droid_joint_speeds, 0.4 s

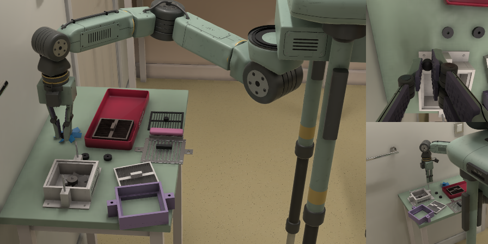R joints 43 96 -83 96 97 -96 -37, 752 49 842, 0 0 -100, -100 -1 0, 12. Torso joints 580. Base. Camera 328 1284 1690, 8 -84 -54, -100 -9 0

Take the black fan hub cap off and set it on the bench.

[0.08, -0.24, -0.25, -0.01, -0.27, 0.23, -0.11, 1.00, 0.011, 0.000, 0.000, 0.000]
